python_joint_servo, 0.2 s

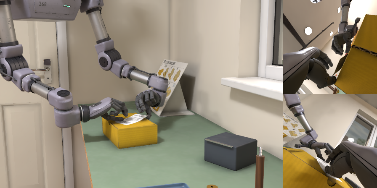R joints -8 -8 83 94 -59 -108, 405 38 891, 44 70 -57, 30 48 82, 8, tips 16 37 123, 22 60 125, 5 60 125, -11 40 66, -27 37 60. L joints 6 11 68 110 -74 -135, 468 102 900, 57 -67 -47, 15 65 -74, 30, tips 15 -24 124, 22 -69 126, 5 -69 125, -11 -40 66, -27 -37 60. Torso joints 680. Base. Camera 1240 -899 1180, -61 78 -16, 79 62 -1
right.servo_j([-0.136, -0.132, 1.452, 1.644, -1.028, -1.893])
right.gripper.move(0.008)
right.move_thumb(0.016, 0.037, 0.123)
right.move_index(0.022, 0.060, 0.125)
right.move_middle(0.005, 0.060, 0.125)
right.move_ring(-0.011, 0.040, 0.066)
right.move_little(-0.027, 0.037, 0.060)
left.servo_j([0.113, 0.191, 1.189, 1.917, -1.294, -2.359])
left.gripper.move(0.030)
left.move_thumb(0.015, -0.024, 0.124)
left.move_index(0.022, -0.069, 0.126)
left.move_middle(0.005, -0.069, 0.125)
left.move_ring(-0.011, -0.040, 0.066)
left.move_little(-0.027, -0.037, 0.060)
torso.move(0.680)
base.move(0.000, 0.000, 0.000)

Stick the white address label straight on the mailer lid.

right.servo_j([-0.133, -0.128, 1.429, 1.650, -1.028, -1.912])
right.gripper.move(0.039)
right.move_thumb(0.012, 0.006, 0.126)
right.move_little(-0.027, 0.038, 0.060)
left.servo_j([0.100, 0.186, 1.212, 1.912, -1.287, -2.349])
left.gripper.move(0.029)
left.move_thumb(0.015, -0.025, 0.124)
left.move_index(0.023, -0.069, 0.125)
left.move_middle(0.005, -0.069, 0.126)
left.move_ring(-0.012, -0.040, 0.066)
left.move_little(-0.027, -0.037, 0.059)
